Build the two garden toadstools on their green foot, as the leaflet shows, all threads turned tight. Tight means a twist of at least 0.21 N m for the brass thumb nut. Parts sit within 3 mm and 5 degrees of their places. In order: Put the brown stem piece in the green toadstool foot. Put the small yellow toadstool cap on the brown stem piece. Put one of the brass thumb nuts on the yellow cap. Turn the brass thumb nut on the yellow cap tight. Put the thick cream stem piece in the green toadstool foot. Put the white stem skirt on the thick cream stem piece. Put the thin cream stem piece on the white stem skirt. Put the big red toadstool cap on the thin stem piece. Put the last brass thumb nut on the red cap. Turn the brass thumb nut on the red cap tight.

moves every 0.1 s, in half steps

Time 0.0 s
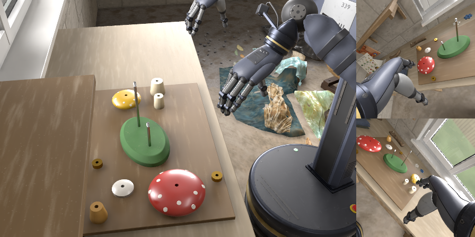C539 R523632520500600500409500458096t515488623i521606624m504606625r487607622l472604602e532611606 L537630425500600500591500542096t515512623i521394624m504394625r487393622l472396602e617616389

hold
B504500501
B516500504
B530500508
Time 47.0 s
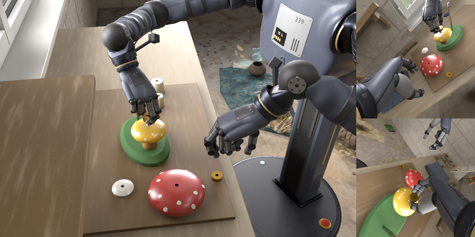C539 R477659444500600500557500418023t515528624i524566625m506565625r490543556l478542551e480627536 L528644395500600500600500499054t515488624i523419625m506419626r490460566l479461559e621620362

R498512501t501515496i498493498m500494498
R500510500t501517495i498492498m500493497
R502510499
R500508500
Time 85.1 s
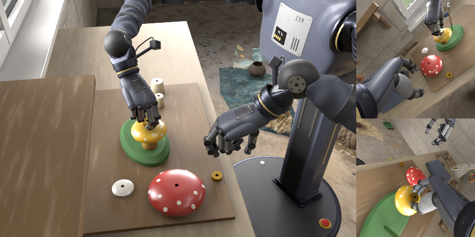C539 R477663445499600501546501411022t514529624i524566625m506565625r490540561l479540555e477609539 L528644396500600500600500499054t515488624i523419625m506419626r490460566l479461559e622619362

R502500499499584498500t503516495i499493498m500493497r500501497l500500498
R500498500500572500500t503514496i499494499m500494498l500500498
R500498500500568500500r500501497l500501498e506440511
R502500499498566501500t503511498i499495499m500495499
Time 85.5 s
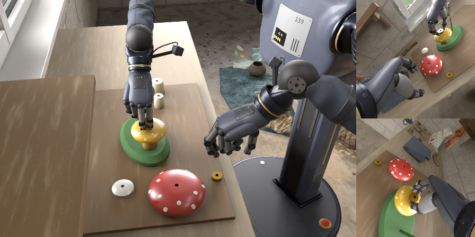C539 R477663445500600501493501400022t514529624i524566625m506565625r490541557l479540552e478596546 L528644396500600500600500499054t515488624i523419625m506419626r490460566l479461559e621620362

R502500499500564500500t502509498i499496499m500496499r500501498l500501499e508446485
R502500499500564500500l500501499
R502500499500568500500r499501499l500501499
R500500500500580500500t503511497r499501499
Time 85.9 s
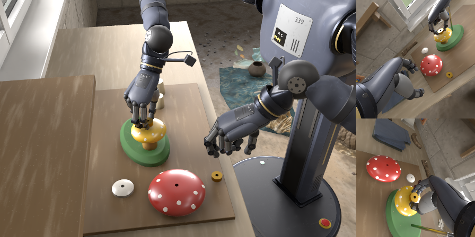C539 R477663445500600500446500416023t514528624i524566625m506565625r490542556l478541551e479589542 L528644395500600500600500499054t515488624i523419625m506419626r490460566l479461559e621620362

R500500500500590500500i499495499e502496446
R499500498500598500500m500495498
R499500498500606500500t503511497e513496409
R499500498503612500500t503512497
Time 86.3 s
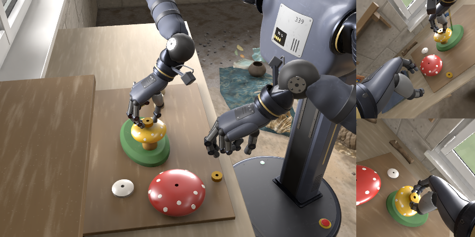C539 R477663445500600499403500475023t514528624i524566625m506565625r489543556l478542551e481588528 L528644396500600500600500499054t515488624i523419625m506419626r490460566l479461559e621620362

R499498498503612500500t503513497
R500498500503598500500e522516417
R500500500503580500500t504510498i499496499m500496499
R500500500500546500500t503503500i500499500m500499500
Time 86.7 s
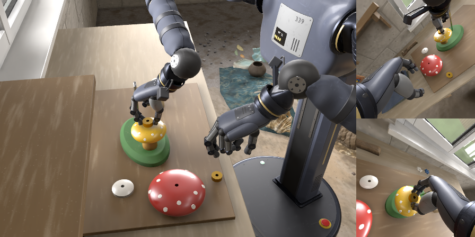C539 R477663445500600500406500535022t509528624i523565625m506565625r489543556l478542551e485591511 L528644396500600500600500499054t515488624i523419625m506419626r490460566l479461559e621619362

Rt503499500i500501500m500501500
Rt504497500i500503500m500503500
Rt504497500i500504500m500504500
R500500500t502497500i500504500m500504500
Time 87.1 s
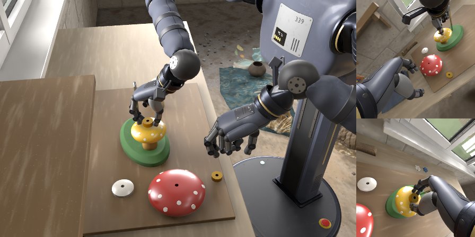C539 R477663444500600500409500541030t512524624i524569625m506569625r489543556l478542551e485592510 L528644395500600500600500499054t515488624i523419625m506419626r490460566l479461559e621619362

R500500500502500499500i500502500
Rt501498500i500501500m500502500r500499502l500499501
R501500502500496500500t502499500r500498506l501498506
R501500502500472500500i500501500r500500505l500499504
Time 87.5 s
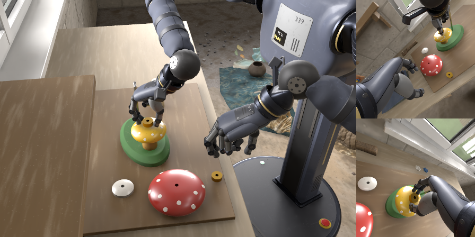C539 R477663444500600500407500538034t514522624i524571625m506571625r490541560l478540554e485592510 L528644395500600500600500499054t515488624i523419625m506419626r490460566l479461559e621619362

R500500500500446500500r500499503e489482537
R498498501500426500500r500500502l500500502
R500498503500412500500
R501500502500408500500r500501503e481492583
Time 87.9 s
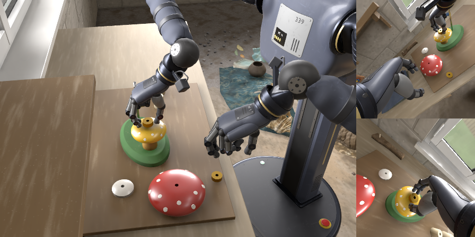C539 R477663445500600500402500480034t514522624i524571625m506571625r490541563l478540557e482589521 L528644395500600500600500499054t515488624i523419625m506419626r490460566l479461559e621619362

R500500500499410498500r500500502l501500502
R500500500499418498500r500500502e491498570
R501500502500434500500
R500498500500462500500r500499501l500500501
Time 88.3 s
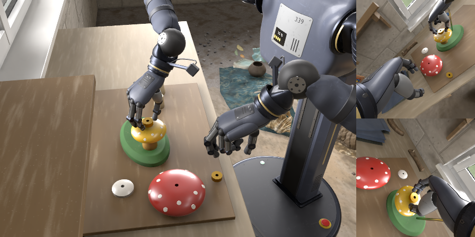C539 R477663445500600501425500434034t514522624i524571625m506571625r490541565l479540558e480588536 L527644396500600500600500499054t515488624i523419625m506419626r490460566l479461559e621619362

hold
Rr500499501
Rl501499501
hold
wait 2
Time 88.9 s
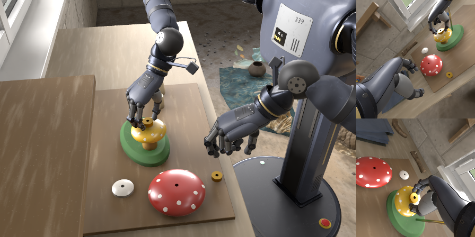C539 R477663444500600500428500430034t514522624i524571625m506571625r490540566l479539560e480588537 L528644395500600500600500499054t515488624i523419625m506419626r490460566l479461559e621619362

hold
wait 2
R501500502500510500500
R501500502500520500500t501503500i500496500m500496500
R502498499500516500500t501504500m500495500
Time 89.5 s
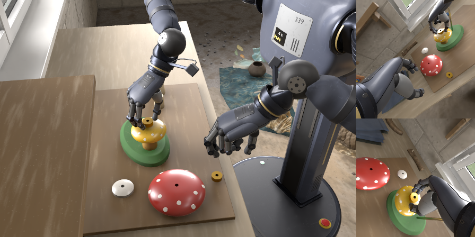C539 R477663445500600500423500437030t515524624i524569625m506569625r490540566l479539560e480589536 L528644395500600500600500499054t515488624i523419625m506419626r490460566l479461559e621619362

Ri500496500
R501498502i500499500m500499500
Rt501510498i499495499m500495498r500500498l500501498
Rt501516496i499493498m500492497r500500497l501500497
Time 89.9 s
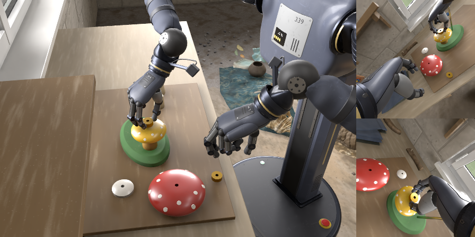C539 R477663445500600500422500438024t515528624i523566625m506567625r490540565l479539559e480588535 L527644395500600500600500499054t515488624i523419625m506419626r490460566l479461559e621619362

Rt501513496r500500497l501500497
Rt501516496i499492498m499491497r500500497l501500497
Rt502519494i499490497m499490496r500500497
Rr500500497l500500498
